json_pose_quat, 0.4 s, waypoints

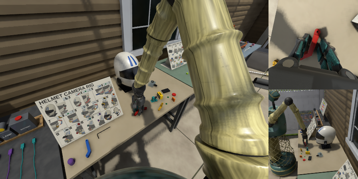R 620 -182 844, 1 -1 -100, 80 59 0, 37. Base. Head -15 40. Camera 132 -22 1483, 74 -20 -64, -26 -97 0
{"arm": {"position": [0.620, -0.182, 0.844], "rotation": [0.007, 0.450, 0.893, -0.002], "gripper": 0.037}, "base": [0.000, 0.000, 0.000], "head": [-0.258, 0.699]}

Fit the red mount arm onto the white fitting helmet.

{"arm": {"position": [0.620, -0.181, 0.834]}}
